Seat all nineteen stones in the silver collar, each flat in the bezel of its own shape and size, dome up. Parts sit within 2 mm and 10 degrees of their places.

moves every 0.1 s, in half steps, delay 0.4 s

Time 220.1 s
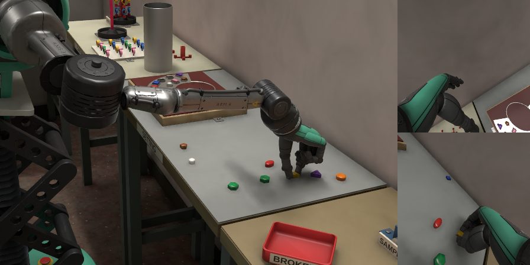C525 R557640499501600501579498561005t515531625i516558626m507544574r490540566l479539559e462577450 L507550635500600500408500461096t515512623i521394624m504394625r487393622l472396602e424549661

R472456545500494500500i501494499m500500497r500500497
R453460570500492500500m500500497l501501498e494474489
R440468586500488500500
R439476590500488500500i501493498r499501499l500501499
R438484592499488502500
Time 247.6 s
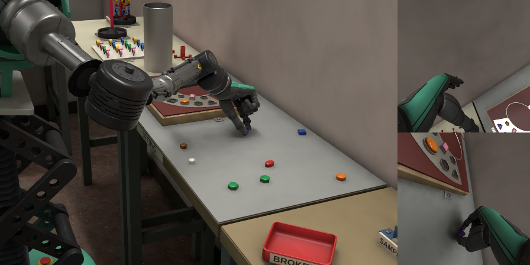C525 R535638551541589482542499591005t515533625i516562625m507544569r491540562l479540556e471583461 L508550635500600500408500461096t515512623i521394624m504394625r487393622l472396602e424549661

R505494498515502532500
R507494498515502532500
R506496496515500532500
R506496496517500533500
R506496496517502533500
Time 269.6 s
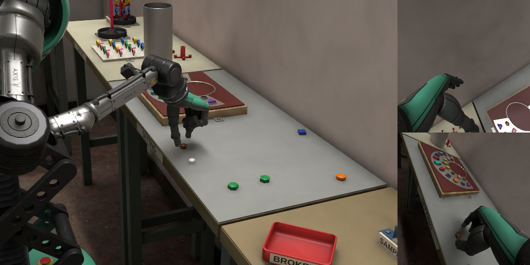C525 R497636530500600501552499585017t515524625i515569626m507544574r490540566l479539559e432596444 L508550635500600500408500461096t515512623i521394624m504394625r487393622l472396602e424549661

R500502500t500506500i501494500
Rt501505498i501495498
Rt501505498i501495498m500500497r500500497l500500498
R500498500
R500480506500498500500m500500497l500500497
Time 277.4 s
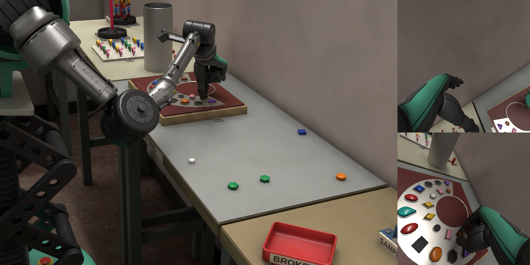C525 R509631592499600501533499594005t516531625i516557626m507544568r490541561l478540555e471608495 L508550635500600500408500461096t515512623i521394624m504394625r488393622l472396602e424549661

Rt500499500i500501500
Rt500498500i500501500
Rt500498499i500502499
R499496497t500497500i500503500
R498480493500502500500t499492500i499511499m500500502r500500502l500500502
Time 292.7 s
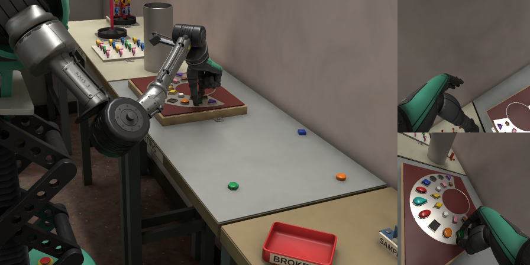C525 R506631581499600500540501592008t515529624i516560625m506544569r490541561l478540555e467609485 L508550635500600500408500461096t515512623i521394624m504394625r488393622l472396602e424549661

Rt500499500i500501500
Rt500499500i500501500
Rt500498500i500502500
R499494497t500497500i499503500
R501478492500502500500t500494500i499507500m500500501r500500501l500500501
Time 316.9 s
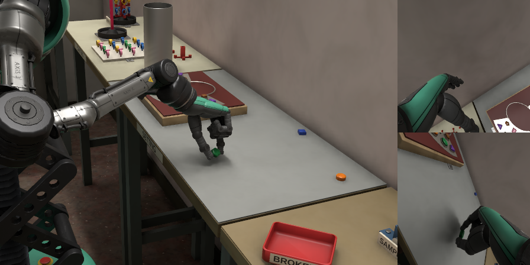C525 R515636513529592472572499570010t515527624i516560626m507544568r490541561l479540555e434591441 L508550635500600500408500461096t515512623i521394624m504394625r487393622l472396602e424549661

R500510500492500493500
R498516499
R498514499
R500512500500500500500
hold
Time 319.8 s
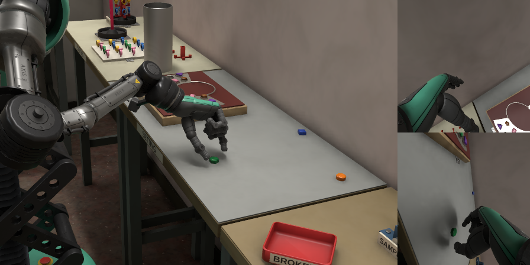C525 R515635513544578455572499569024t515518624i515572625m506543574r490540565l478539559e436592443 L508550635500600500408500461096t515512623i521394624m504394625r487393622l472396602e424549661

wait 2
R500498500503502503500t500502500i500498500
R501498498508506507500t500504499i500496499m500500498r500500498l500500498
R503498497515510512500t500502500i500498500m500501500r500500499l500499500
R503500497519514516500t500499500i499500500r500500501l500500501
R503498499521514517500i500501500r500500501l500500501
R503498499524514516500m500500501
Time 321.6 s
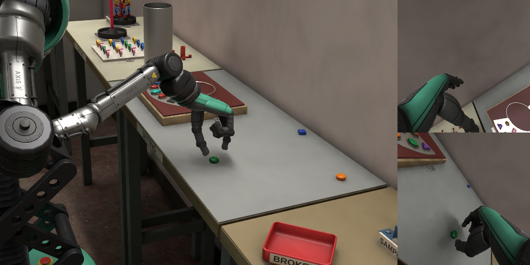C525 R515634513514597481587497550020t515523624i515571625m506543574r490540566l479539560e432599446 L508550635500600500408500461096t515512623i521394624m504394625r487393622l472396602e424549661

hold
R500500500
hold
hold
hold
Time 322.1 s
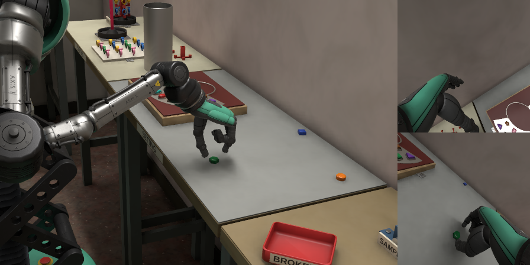C525 R515636513503600500592497538020t515523624i515571625m506543574r490540566l479539560e429602447 L508550635500600500408499461096t515512623i521394624m504394625r487393622l472396602e424549661

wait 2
R497510501t500503500i500497500
R497520503
R497522501t500501500i500501500
R498514499t500504500i500497500m500500499r500500499l500500499
R498508499t500501500i500499500m500500501r500501500l501500500
Rt500502500m501500500r500501500
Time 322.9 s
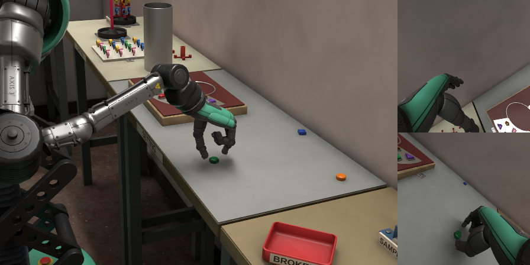C525 R514637513503600501592497538018t515524624i515570625m506543574r490540566l479539560e428602447 L508550635500600500408500461096t515512623i521394624m504394625r487393622l472396602e424549661

Rt500504499i500497499m500500498r500500498l500500498
Rm500500497r500500497l500500498
Rt501502500i500499500m500500497l500500498
Rt500501500m500500498r500500498l500501498
R500500500l500501499
Rt500501500
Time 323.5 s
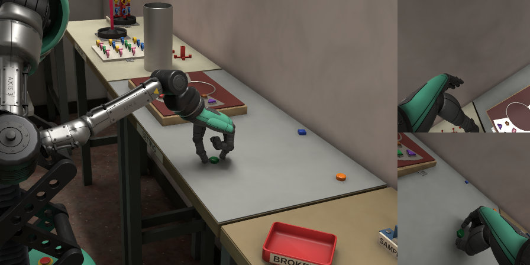C525 R514639513503600501592497538014t515526624i516568625m507543573r490541565l479539559e427603448 L507550635500600500408500461096t515512623i521394624m504394625r487393622l472396602e424549661

hold
hold
Rt500502500
hold
Ri499499500
Ri500499500
hold
Rt500501500i500499500
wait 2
Rt500502500i500499500
hold
Ri500499500
Ri500498500
Rt500502500
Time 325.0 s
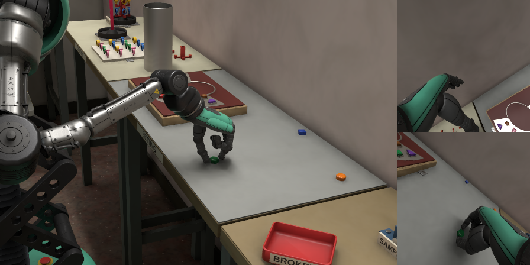C525 R514639513503600501592497538010t515530624i515566625m506543570r490540562l478540556e427603448 L508550635500600500408500461096t515512623i521394624m504394625r487393622l472396602e424549661

hold
Ri500499500
Rt500502500i500498500
R501496503
R498478510500498500500t500503499
R493462528500492500500t500503499i500498499
R484456558500480500500i500497499
R476462587500470500500
R472470603500464500500
R470478609500464500500
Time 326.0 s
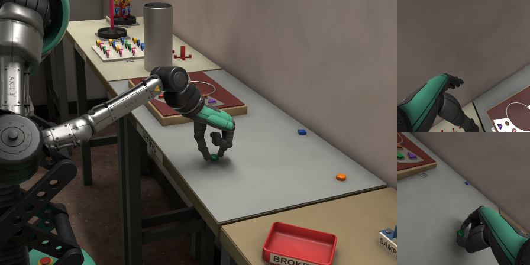C525 R514638514503600501592497538007t515532624i516564625m506543570r490540562l478540556e428603448 L508550635500600500408500461096t515512623i521394624m504394625r488393622l472396602e424549661

R472484609500462500500
R471486611502462501500e561528558
R471488611502462501500e555538573
R471490613502462501500
R471492611500462500500
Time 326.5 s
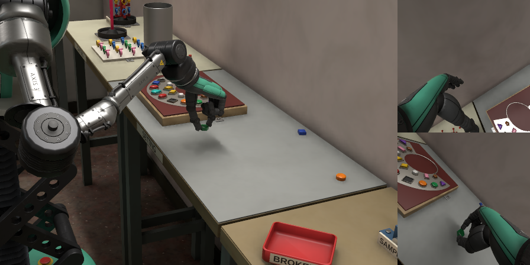C525 R508629535502600501580497560006t515532624i515563625m506543570r490540562l478540556e443600450 L508550635500600500408500461096t515512623i521394624m504394625r488393622l472396602e424549661

R471492611502462501500
R471492611503464499500
R471492611503464499500
R471492611502462501500
R473494612502462501500
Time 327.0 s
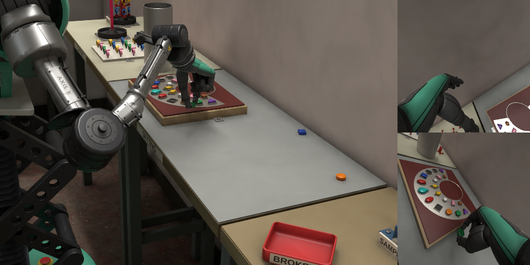C525 R500626566502600501553498585006t515532624i515563625m506543570r490540562l478540556e458608469 L508550635500600500408500461096t515512623i521394624m504394625r487393622l472396602e424549661

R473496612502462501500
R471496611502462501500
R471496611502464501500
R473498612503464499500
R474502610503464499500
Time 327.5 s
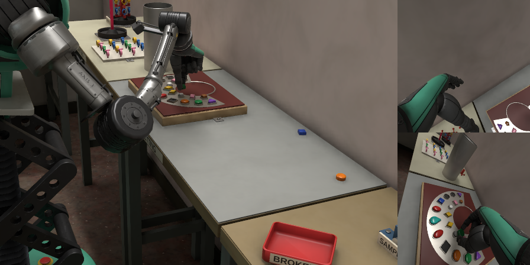C525 R493625595501600502523498597006t515532624i515563625m506543570r490540562l478540556e468611493 L508550635500600500408500461096t515512623i521394624m504394625r487393622l472396602e424549661

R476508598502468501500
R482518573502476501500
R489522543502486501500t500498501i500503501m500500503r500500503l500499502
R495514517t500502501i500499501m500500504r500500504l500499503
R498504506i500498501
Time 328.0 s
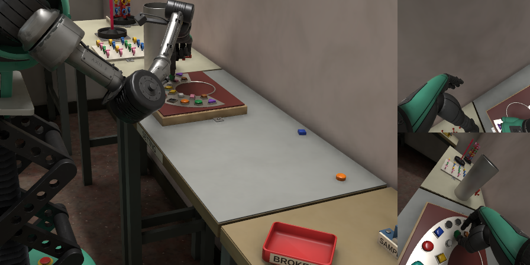C525 R486625623500600502490498599004t515534624i516561625m506543570r490540562l478540556e472606519 L508550635500600500408500461096t515512623i521394624m504394625r487393622l472396602e424549661

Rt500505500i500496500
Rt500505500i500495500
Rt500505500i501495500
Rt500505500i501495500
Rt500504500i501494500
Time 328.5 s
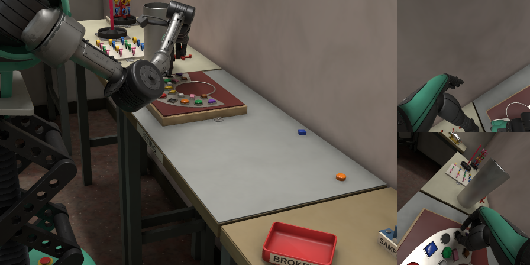C525 R483628631499600503481497598002t515535625i516561626m506543574r490540566l478539559e471604528 L508550635500600500408500461096t515512623i521394624m504394625r487393622l472396602e424549661

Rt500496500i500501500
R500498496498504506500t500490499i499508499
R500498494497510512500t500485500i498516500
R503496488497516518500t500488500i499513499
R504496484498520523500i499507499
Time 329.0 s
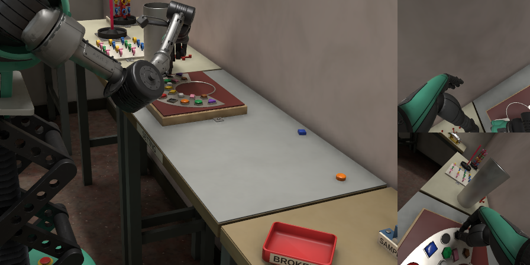C525 R484628631499600503481497598000t515541625i517555626m506543574r490540566l478539559e471604528 L508550635500600500408500461096t515512623i521394624m504394625r487393622l472396602e424549661

R505496483498522527500
R505498483499522530500e503504482
R505498483499522530500e510500474
R505498481500522528500e507502471
R504498480502522529500e504506467
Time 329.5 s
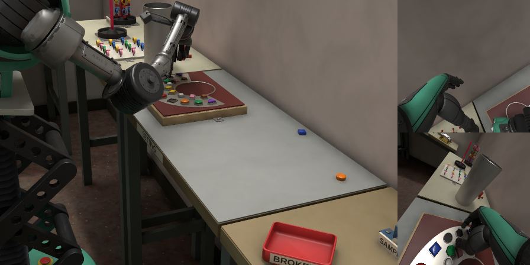C525 R484628628486599502493497600014t515526625i515568625m506543574r490540566l478539559e471605527 L508550635500600500408500461096t515512623i521394624m504394625r487393622l472396602e424549661

R504498480504522527500e504506463
R504500480504522527500e499510465
R504502480504522527500
R504502480506522528500
R501504481507522526500
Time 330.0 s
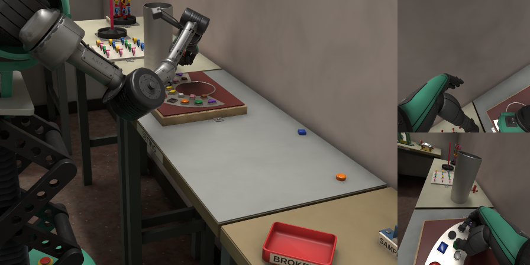C525 R484627624462592507514498599015t515526625i515567625m506543574r490540566l478539559e472606521 L508550635500600500408500461096t515512623i521394624m504394625r487393622l472396602e424549661

R502506484505518519500
R501506487506512513500
R500506494
R499504497501502503500
hold
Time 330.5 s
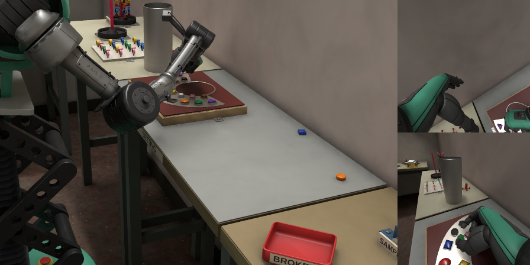C525 R484627619444581521533499594015t515526625i515567625m506543574r490540566l478539559e470610513 L508550635500600500408500461096t515512623i521394624m504394625r487393622l472396602e424549661

hold
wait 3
R497508501
R497516501
R495520502
R496514500
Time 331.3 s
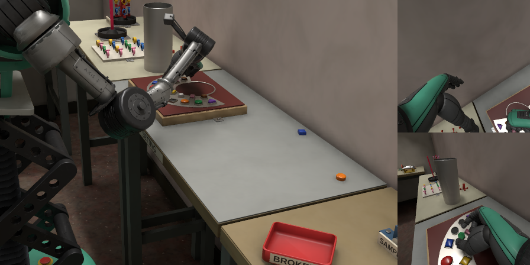C525 R484628618442578524537499593015t515526625i515567625m506543574r490540566l478539559e468612510 L508550635500600500408500461096t515512623i521394624m504394625r487393622l472396602e424549661

R496510500
R500506500
hold
Rt499500500
hold
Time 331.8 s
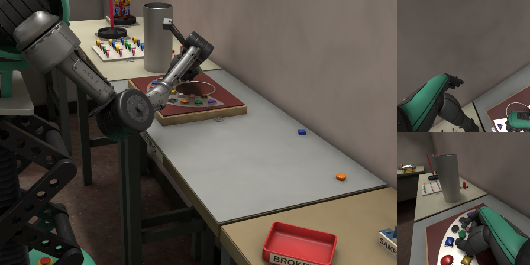C525 R483631619442578524537499593015t515526625i515567625m507543574r490540566l478539559e467613510 L508550635500600500408500461096t515512623i521394624m504394625r488393622l472396602e424549661

hold
Rt498506500i500496501
Ri500496500
Ri500495500
Rt499504499i501495499
Rt499505499i501495499m500500498r500500498l501501498
Ri501495499m500500497r500500497
Rm500500497l501500497
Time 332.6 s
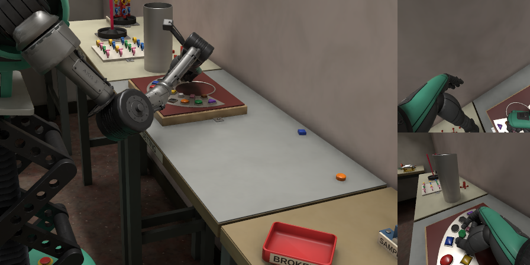C525 R483632619442578524537499593012t516527625i515566626m507543574r490540566l478539559e466613510 L508550635500600500408500461096t515512623i521394624m504394625r487393622l472396602e424549661

Rt499505499m500500497r500500497l500500498
Rm500500497l500500498
Rr500501498
hold
R498496499
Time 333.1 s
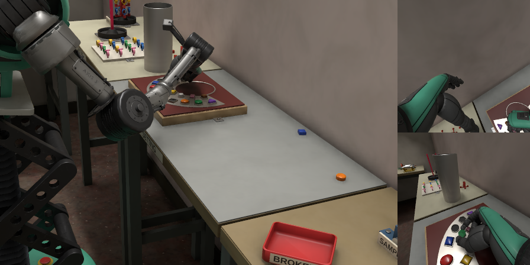C525 R483632619442578524537499593007t517531625i516562625m507544571r490540563l479539556e466613510 L508550635500600500408500461096t515512623i521394624m504394625r488393622l472396602e424549661

R498486499
R500472500
R501454498
R503442486497502492500
R510432469492504482500
R518440455489506474500
R520462450486508469500t501505499i500496499
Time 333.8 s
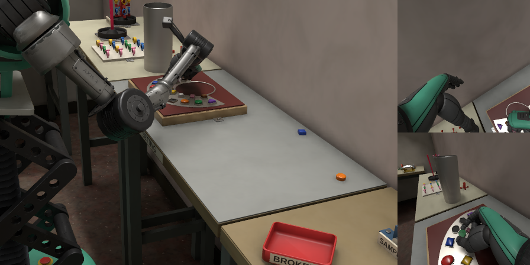C525 R483630619442578524537499593007t515531625i516562625m507544569r490541561l479540555e467613510 L508550635500600500408500461096t515512623i521394624m504394625r487393622l472396602e424549661

R519482447485508468500
R519492447485508468500
R521498448484508470500
R521502448484508470500
R521506448482506469500
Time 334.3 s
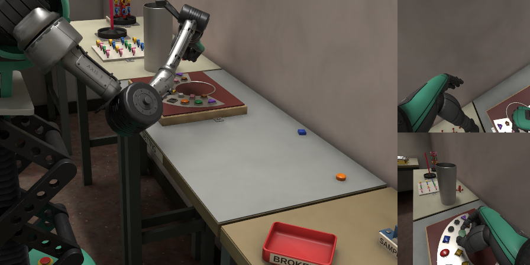C525 R487616611457588521541499591007t515531625i516562625m507544569r490541561l479540555e472608505 L508550635500600500408500461096t515512623i521394624m504394625r488393622l472396602e424549661

R521508448482506469500
R520510450482508469500
R520514450482508469500
R520516450482508469500
R521516448482508469500
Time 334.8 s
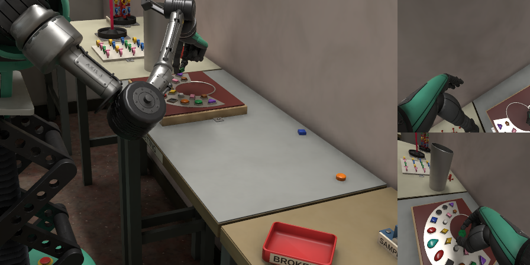C525 R493616597484598510547499588007t516531625i515562625m507544569r490541561l479540555e474604494 L508550635500600500408500461096t515512623i521394624m504394625r488393622l472396602e424549661

R521516448479508470500
R520518450479508470500
R522520450479508470500
R520524450479508470500
R522524450479508472500
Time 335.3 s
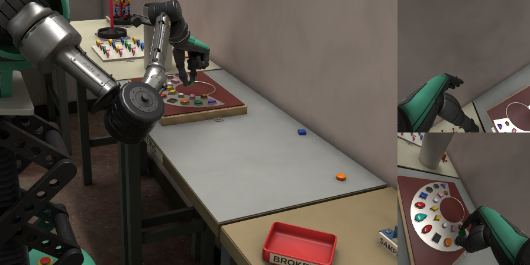C525 R499620585508600497552499586007t516531625i515562625m507544568r490541561l479540555e474601485 L508550635500600500408500461096t515512623i521394624m504394625r488393622l472396602e424549661

R522526449479508472500
R522526449479510472500e494490476
R522530450479508472500
R522532450479508472500
R522536450478508474500
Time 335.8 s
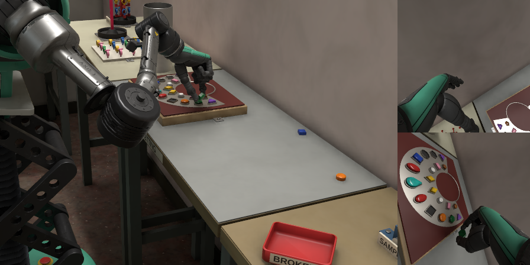C525 R506625570535591476558499581007t516531625i515562625m507544568r490541561l479540555e472599478 L508550635500600500408500461096t515512623i521394624m504394625r487393622l472396602e424549661

R519536458481508477500
R515532467485506483500
R510528480491504490500
R504522491
R501516498499500497500
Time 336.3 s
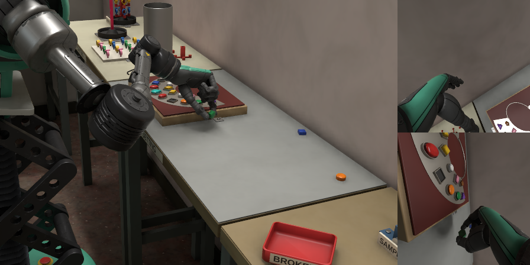C525 R513632556553574458563499577007t516531625i515562625m507544568r490541561l479540555e470598472 L508550635500600500408500461096t515512623i521394624m504394625r487393622l472396602e424549661

R500512500
R500508500
hold
hold
R500504500
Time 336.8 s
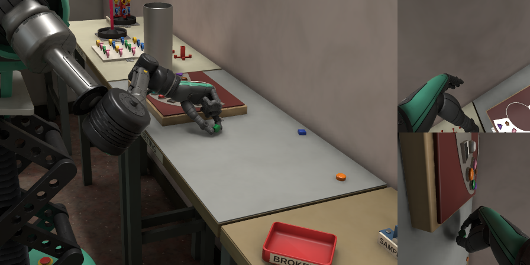C525 R515639551557566451566499575007t516531625i515562625m507544568r490541561l479540555e468600471 L508550635500600500408500461096t515512623i521394624m504394625r487393622l472396602e424549661

R500506500
hold
hold
hold
R500502500t502502499i500498499
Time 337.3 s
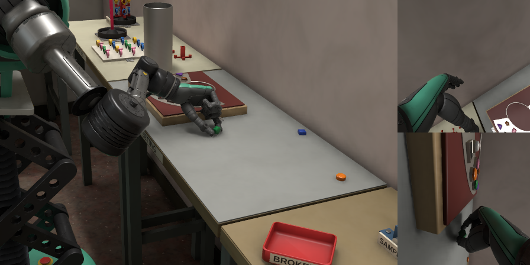C525 R515640551558565451566499576006t515531625i515562625m507544568r490541561l479540555e468600471 L508550635500600500408500461096t515512623i521394624m504394625r487393622l472396602e424549661

R500500500t501500500i500501500
Rt500499500
Rt500498500i500502500
Rt500497500i500502500
Rt500497500i500503500
Rt501493500i500508500m500500502r500500502l500500502
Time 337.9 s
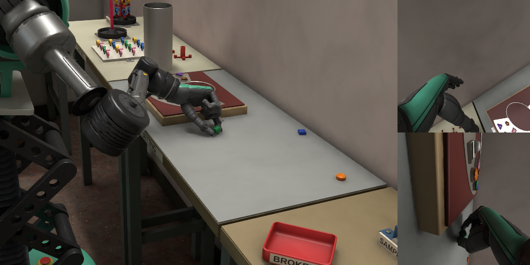C525 R515640551558565451566499576007t514531624i515563625m507544569r490541561l479540555e468600471 L508550635500600500408500461096t515512623i521394624m504394625r487393622l472396602e424549661

R500498500t501495500i499509500m500499503
R500492500i500508500m500499503l500499502
R500482500t502498500i500502500m500500502r500500502l500500502
R500470500t501499500i500498500m500501503
R499464497i500497500r499500502l500500502
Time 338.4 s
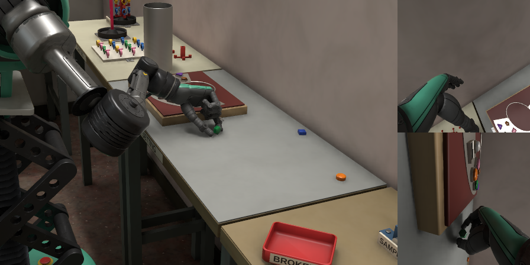C525 R515640551558565451566499576013t513527624i515566625m507544569r490541561l479540556e468600471 L508550635500600500408500461096t515512623i521394624m504394625r487393622l472396602e424549661

R501472498
Rt500501500r500499501
Rr500499501
hold
hold
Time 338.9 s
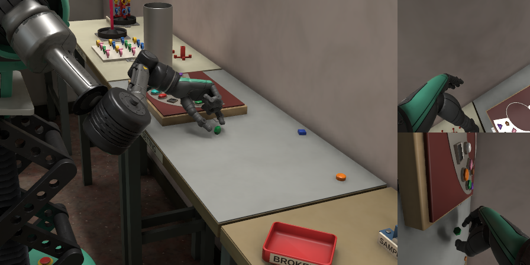C525 R515635551558566451565499576019t515523624i515571625m507543574r490541564l478539559e468599471 L508550635500600500408500461096t515512623i521394624m504394625r487393622l472396602e424549661

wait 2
R500498500504500506500t500497500i500502500
R503498499509498510500
R503496497515498517500
R506494496519498523500
R506492496522498526500e499470470
R507494494522496526500
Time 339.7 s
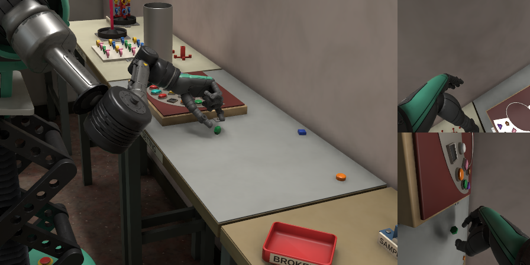C525 R515633551557567452566499576019t515523624i515571625m507544574r490540566l478539560e469599471 L508550635500600500408500461096t515512623i521394624m504394625r487393622l472396602e424549661

R507494494522496526500
R507496494522498526500
R508496497522498526500
R508496497522496526500
R509496495522496526500
